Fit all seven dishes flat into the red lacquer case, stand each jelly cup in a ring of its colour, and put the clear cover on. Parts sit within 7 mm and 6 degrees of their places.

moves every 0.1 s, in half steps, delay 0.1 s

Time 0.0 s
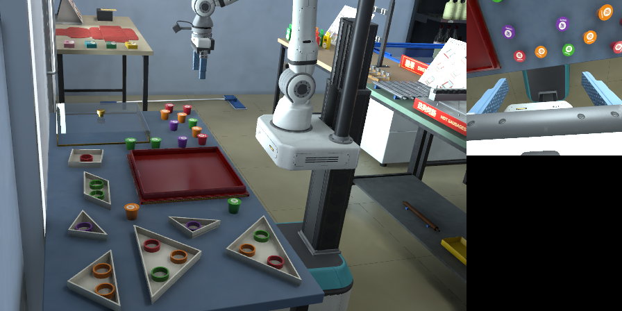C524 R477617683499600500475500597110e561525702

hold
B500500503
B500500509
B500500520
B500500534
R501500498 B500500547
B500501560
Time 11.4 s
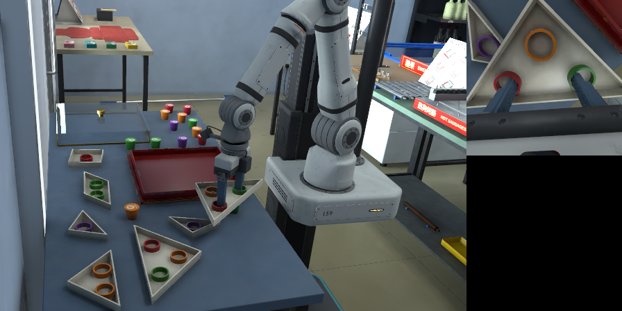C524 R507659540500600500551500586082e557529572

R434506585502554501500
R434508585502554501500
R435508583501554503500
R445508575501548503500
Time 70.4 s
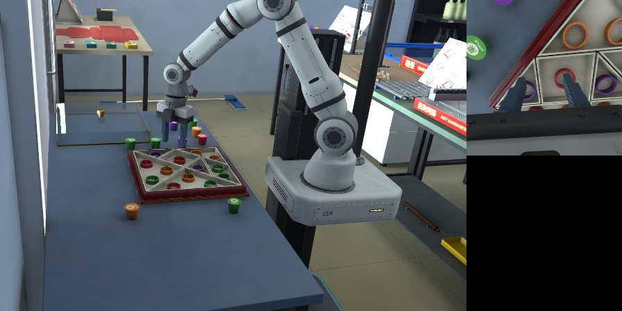C524 R461660626499600500589500454054e530541603

R436498586
R444500576
R455500560
R468502544
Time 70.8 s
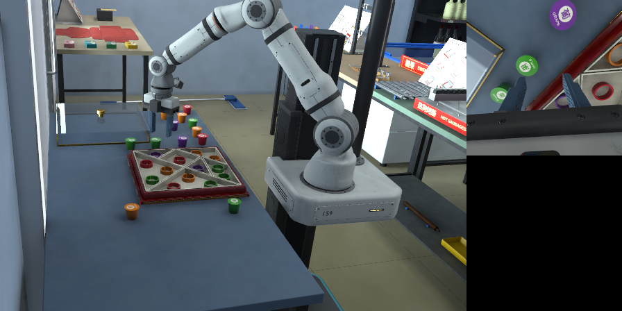C524 R449659642500600500589500454054e522549612

R480502525
hold
hold
hold
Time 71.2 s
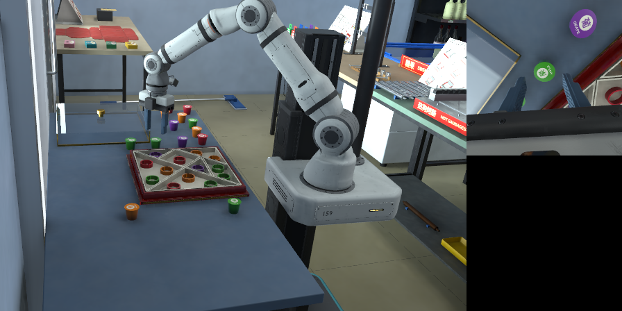C524 R445660647500600500589500454054e518553615

hold
R502514501
R502528501
R502540501
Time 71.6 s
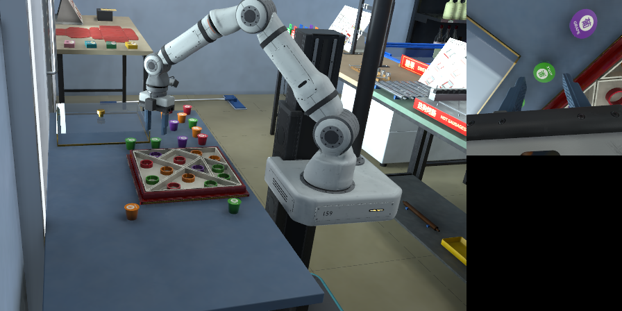C524 R445661647499600500589501454054e518553616

R500538500
R502532501
R502524501
R500512500
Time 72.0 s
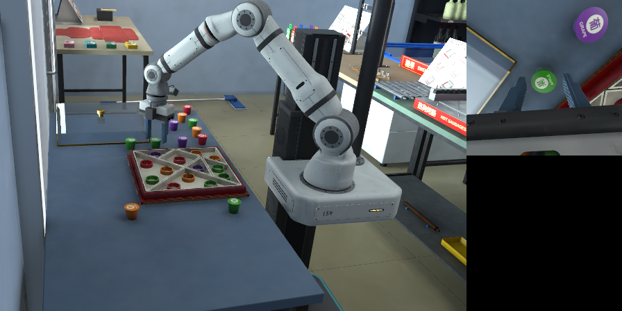C524 R446669647500600500589500454054e515556617

hold
hold
hold
R500500500500500500477
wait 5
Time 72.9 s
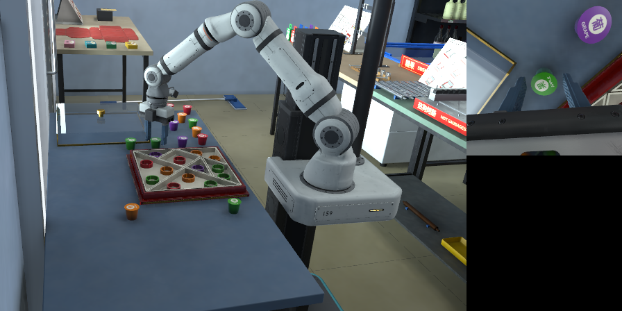C524 R445670647499600500589501454054e515557617

hold
hold
hold
hold
R500494500500500500494
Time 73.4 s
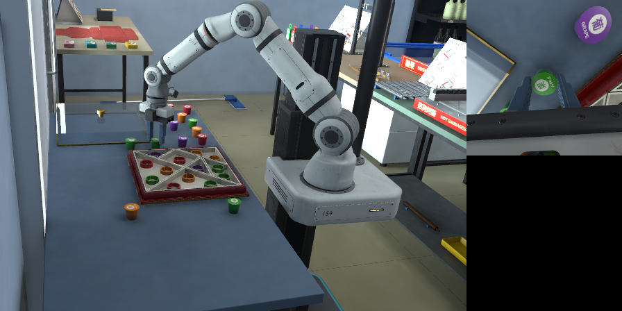C524 R445670647499600500589501454037e515557617

R500484500
R500470500
R500458500
R506448492
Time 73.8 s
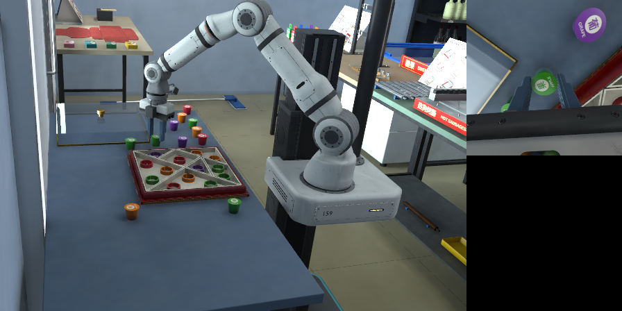C524 R445666647499600500589501454037e516556617

R520440479
R541446461
R561464440
R575486427
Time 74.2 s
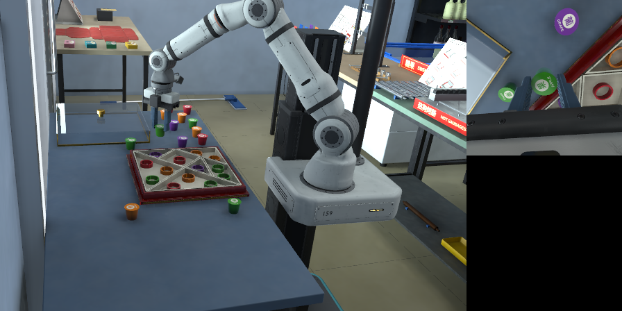C524 R451655642499600500589501454037e523548613

R578496421
R580500422
R579502424
R579504424
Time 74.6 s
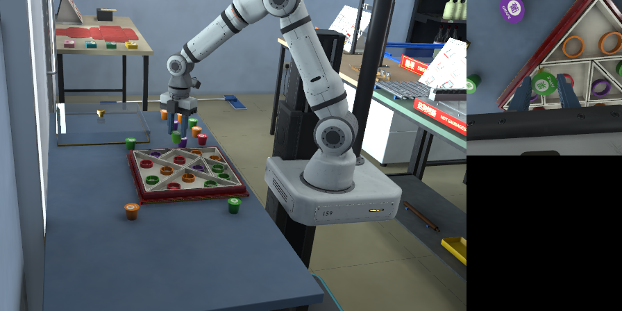C524 R467654626499600501589501454037e534538604

R579506424
R580506422
R580506422
R579506424
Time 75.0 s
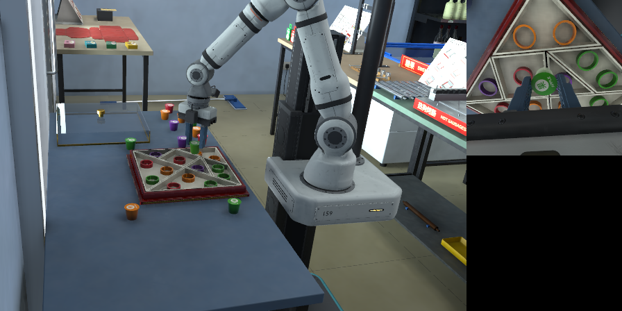C524 R483656611499600500589501454037e545532597

R577508423
R572508427
R565506437
R550506452
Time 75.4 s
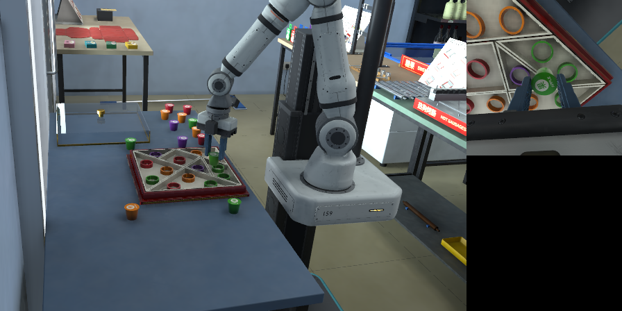C524 R498657596499600501589501454037e556528591

R536506467
R519506481
hold
R501500498
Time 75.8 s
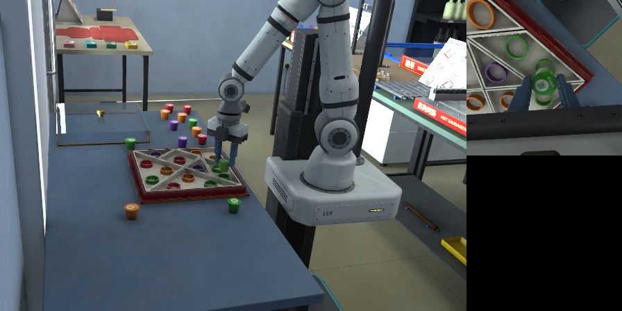C524 R504659590499600500589501454037e562527588

hold
hold
R500512500
R501522503
R501530503
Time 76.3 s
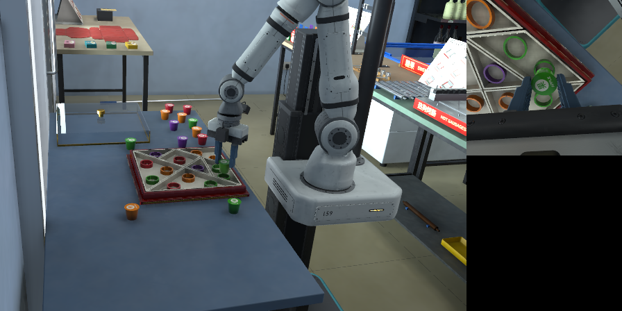C524 R504660590499600500589500454037e561527588

R502528501
R500524500
R500516500
R500508500
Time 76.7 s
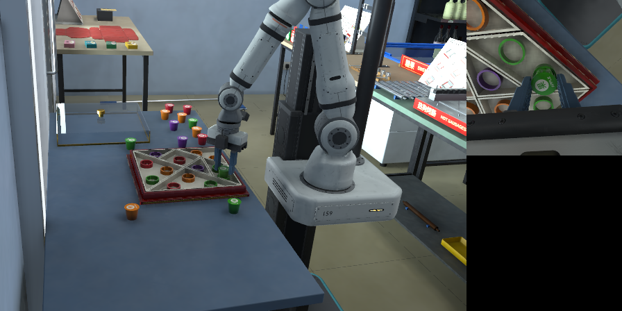C524 R504666590499600500589500454037e555528589

hold
hold
R500502500501500498517
hold
hold
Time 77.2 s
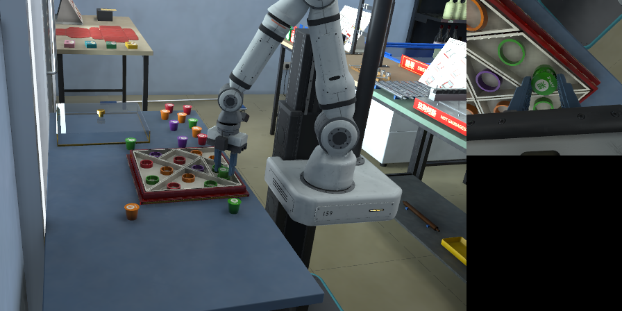C524 R504666590500600500589500454037e554529589

hold
hold
hold
R500490500
R500474500
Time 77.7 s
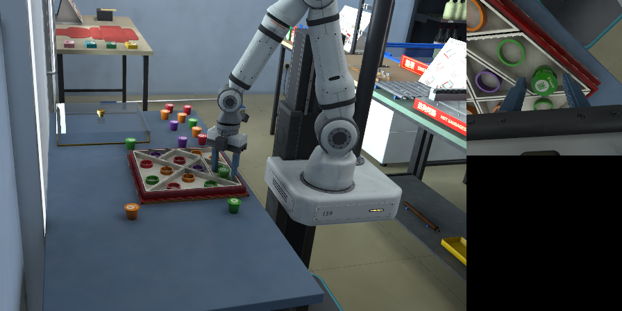C524 R504666590500600500589500454054e553529589

R502460488
R503452468499496502500
R506462438500490500500
R512482409500486500500
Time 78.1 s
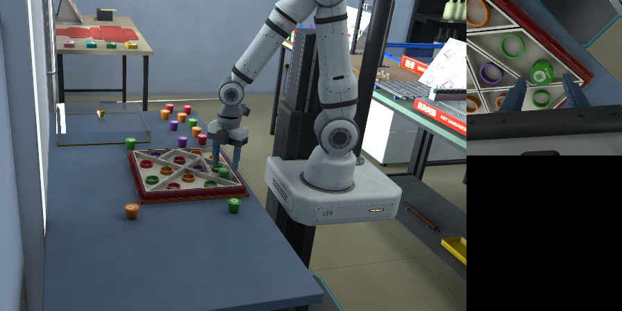C524 R505659588500600500589500454054e561527588

R517502391500484500500
R521512384500482500500
R523516392498484499500
R522518403498486499500
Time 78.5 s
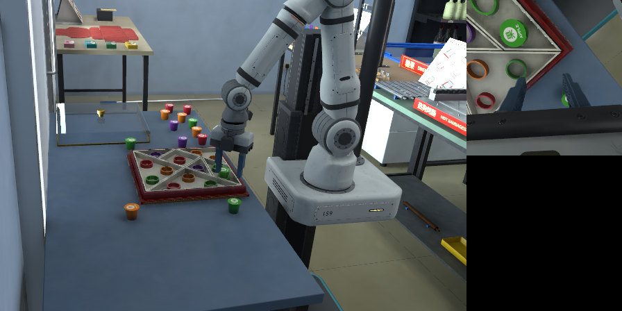C524 R508658567499600501593501464054e564526582

R520516424498488499500
R515512447
R508508468498496499500
R503502486
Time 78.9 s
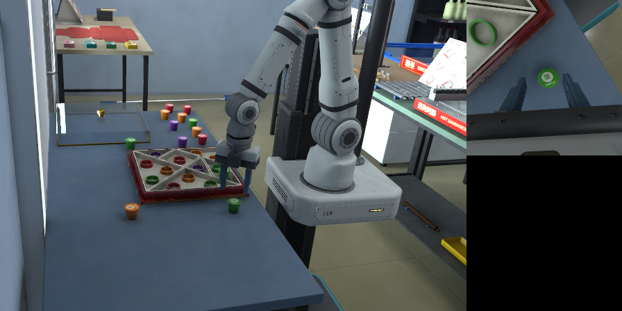C524 R512661552500600501596501472054e561528576

hold
hold
hold
R503514499
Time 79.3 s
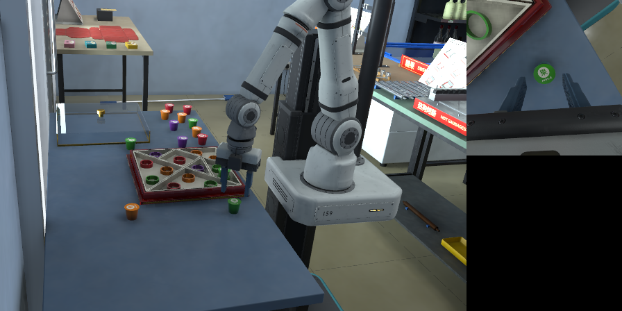C524 R512661550500600500596500473054e560528576

R503526499
R502536501500498500500
R500534500
R500528500
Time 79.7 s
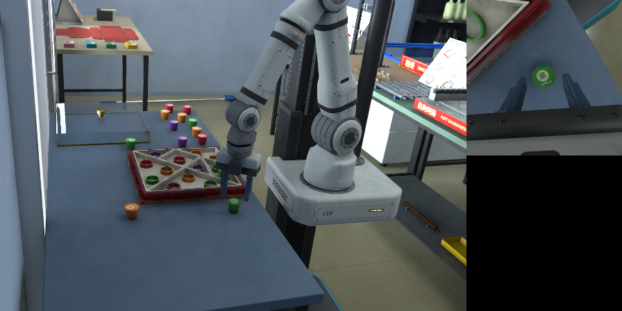C524 R513666550500600500596500473054e557529574

R500520500
R500512500
R500504500
hold
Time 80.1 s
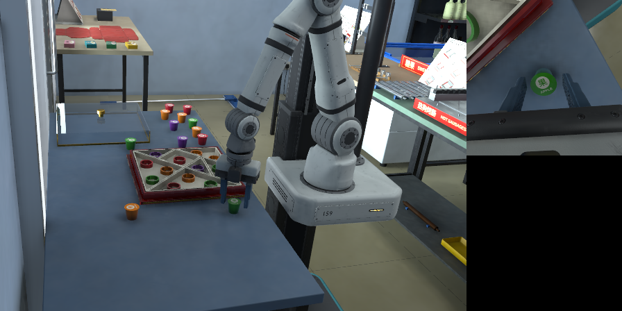C524 R513670550500600500596500473054e552531571

hold
R500500500500500500477
hold
hold
hold
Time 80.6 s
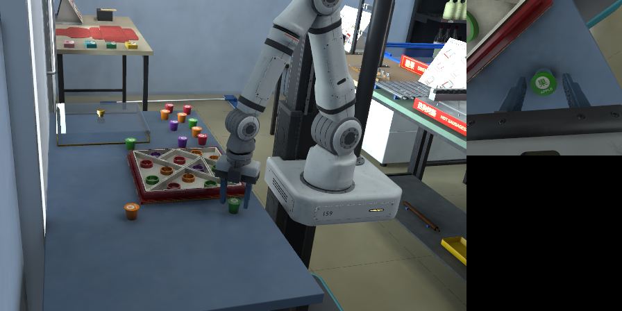C524 R513670550500600500596500473052e552531571

hold
hold
R500494500
R500484500
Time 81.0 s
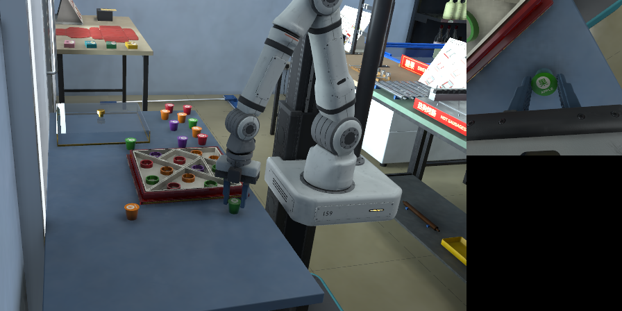C524 R513670550500600500596500473037e552531571

R497474505
R490464515
R481454528
R471442541
